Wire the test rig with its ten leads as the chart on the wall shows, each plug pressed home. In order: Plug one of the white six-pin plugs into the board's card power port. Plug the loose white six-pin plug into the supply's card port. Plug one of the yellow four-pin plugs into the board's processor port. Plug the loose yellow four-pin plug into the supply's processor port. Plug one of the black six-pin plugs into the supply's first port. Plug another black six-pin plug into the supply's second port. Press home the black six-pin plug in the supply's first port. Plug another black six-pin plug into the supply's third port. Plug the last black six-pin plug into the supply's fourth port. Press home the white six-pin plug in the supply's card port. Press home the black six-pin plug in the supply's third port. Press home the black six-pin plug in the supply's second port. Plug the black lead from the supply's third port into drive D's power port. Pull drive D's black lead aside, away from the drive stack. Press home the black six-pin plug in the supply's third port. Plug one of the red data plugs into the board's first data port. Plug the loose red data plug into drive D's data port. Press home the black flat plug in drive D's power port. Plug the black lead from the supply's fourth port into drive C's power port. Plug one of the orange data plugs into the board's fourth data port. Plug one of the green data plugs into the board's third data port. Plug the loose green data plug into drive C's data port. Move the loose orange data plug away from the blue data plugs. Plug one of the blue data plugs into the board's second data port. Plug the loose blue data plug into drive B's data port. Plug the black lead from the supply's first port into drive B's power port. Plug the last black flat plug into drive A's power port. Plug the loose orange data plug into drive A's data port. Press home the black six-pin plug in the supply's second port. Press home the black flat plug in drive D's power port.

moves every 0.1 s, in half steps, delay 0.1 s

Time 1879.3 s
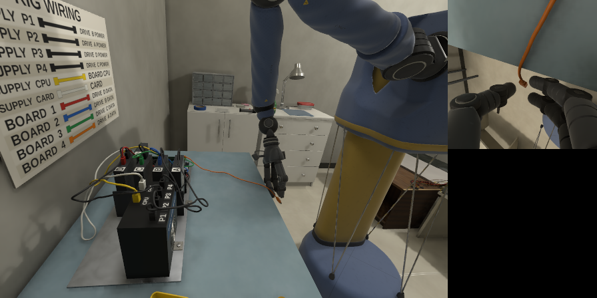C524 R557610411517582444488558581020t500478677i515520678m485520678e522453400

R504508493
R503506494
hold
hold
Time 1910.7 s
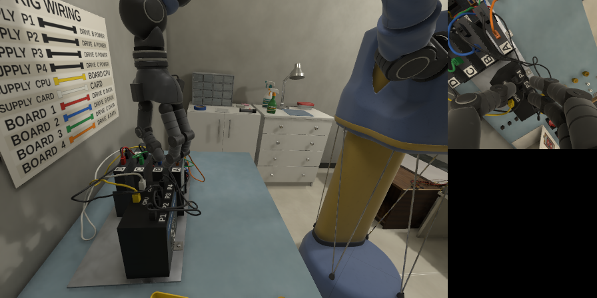C524 R468549352510599494586488451019t500478677i515520678m485520678e559403377

R492502438482492504500e473522512
R494502445482492504500
R499500467
R500496492
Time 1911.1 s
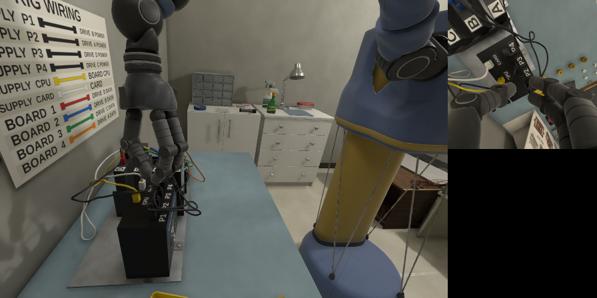C524 R466551339508598483589486458020t500478677i515520678m485520678e556404378

hold
hold
hold
hold
R500500503
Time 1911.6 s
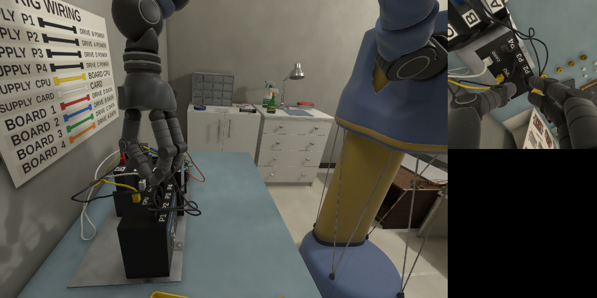C524 R466550339507598482589486458020t500478677i515520678m485520678e556404379

hold
hold
R501496501
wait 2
R513498504501488501500
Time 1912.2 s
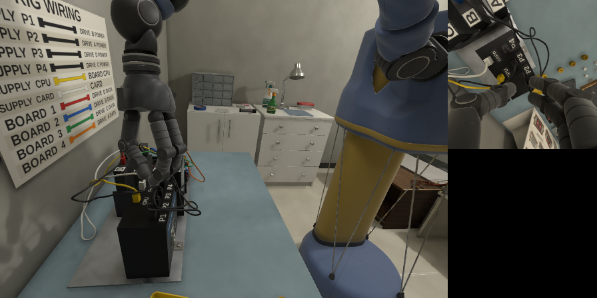C524 R465551339507598482589486458020t500478677i515520678m485520678e556405379

R523502506506476503500
R528502503508472506500
R527504502508472506500
R523506503507474504500
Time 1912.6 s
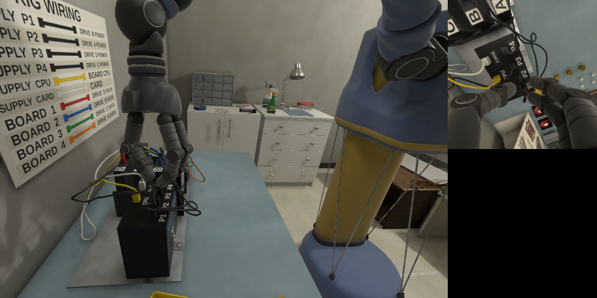C524 R469552339507599486595489470020t500478677i515520678m485520678e560405373

R518512504506480503500
R511516503503488503500
R506516500
hold
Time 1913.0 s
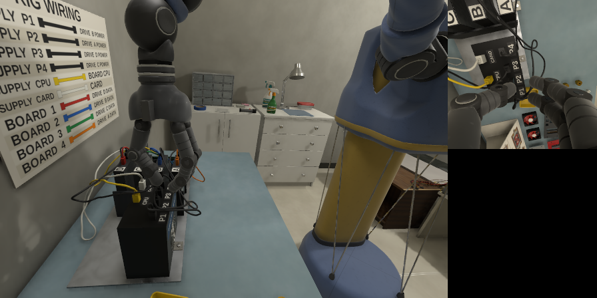C524 R472555339506599492598493484020t500478677i515520678m485520678e564408365

hold
hold
hold
hold
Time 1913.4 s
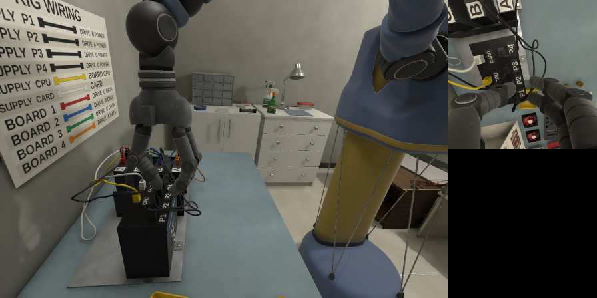C524 R472556339506599492599493485020t500478677i515520678m485520678e564408364

R501498501
R501500501
R500504503
R500506503
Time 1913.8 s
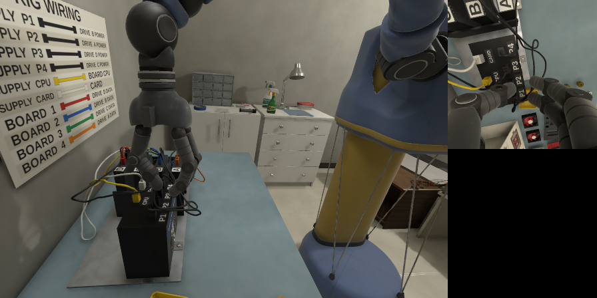C524 R472557339506599492599493485020t500478677i515520678m485520678e564409364

R500506503
R501504501
R503504503
R504504501
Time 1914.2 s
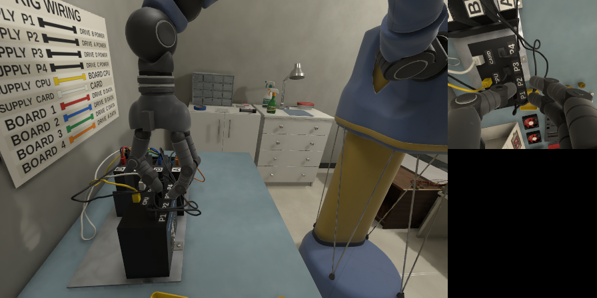C524 R472559339506599492599493485019t500479676i515520678m485520678e563410364

R503504500t500499500
hold
R501502501t500498501
R501502501
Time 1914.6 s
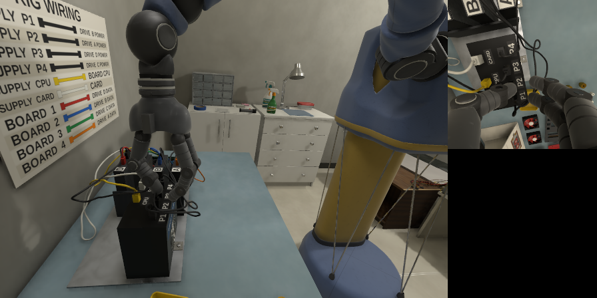C524 R472559339506599492599493485019t500479676i515520678m485520678e563411364

hold
hold
R501502504t500497502
R501504504t500496502
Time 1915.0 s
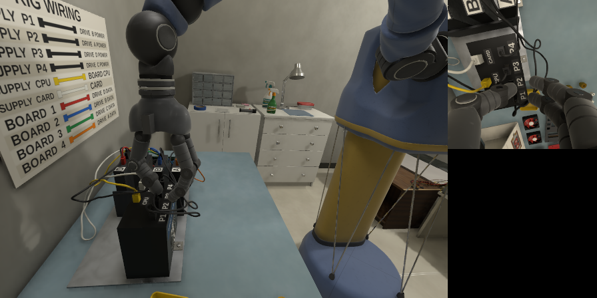C524 R472560339506599491599493485018t500480676i515520678m485520678e563411364

R501506504
R500502503t500497501
R500504503
hold
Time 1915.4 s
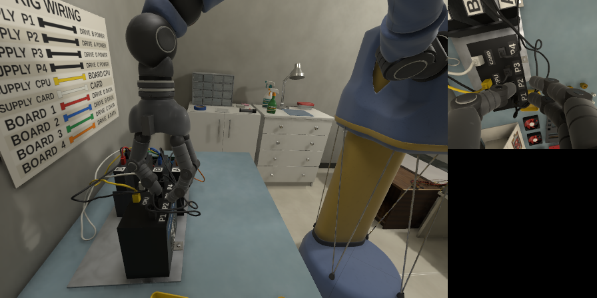C524 R471560339506599492599493484020t500478677i515520678m485520678e562411364

hold
R503500503
R503498503
R503492503
R503488503t500497501
R503480503
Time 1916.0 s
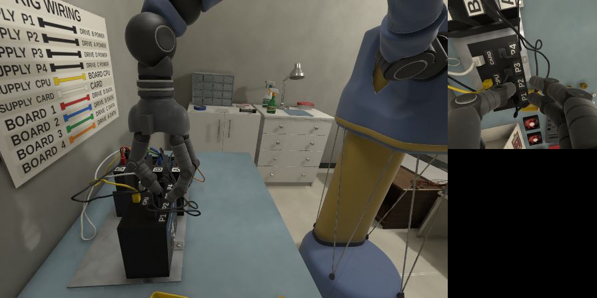C524 R471560339506599492599493484021t500477677i515520678m485520678e562411364

R501474504
R501468504t500501499
R500466503t500502499
R500468500
